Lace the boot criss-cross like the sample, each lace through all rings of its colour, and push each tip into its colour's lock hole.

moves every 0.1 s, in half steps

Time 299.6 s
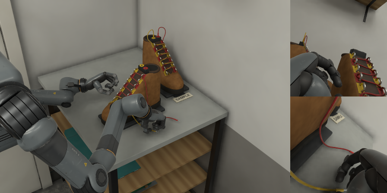C535 R509735520500600500580500560006t517530607i525562609m506544575r487540566e458698420 L469708559585531457447556437003t517468607i525440609m506456575r487460567e333698537

R504508499500508500500
R500510500
hold
R500502500
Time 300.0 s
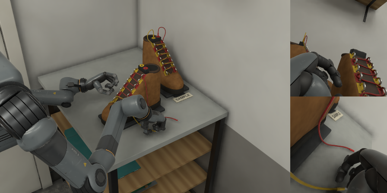C535 R510736520500600500582500557006t517530607i525562609m506544575r487540566e457698421 L469708559585531457447556437003t517468607i525440609m506456575r487460567e333698537

hold
hold
Rt501503500i500497500
Rt500505500i499495500
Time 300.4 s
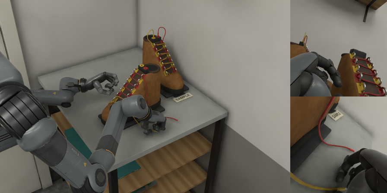C535 R510736520500600500582500558004t517532607i525561609m506544575r487540566e457698421 L469708559585531457447556437003t517468607i525440609m506456575r487460567e333698537

hold
Ri500495500
Rt500502500i499495500
Rt500502500i499495500
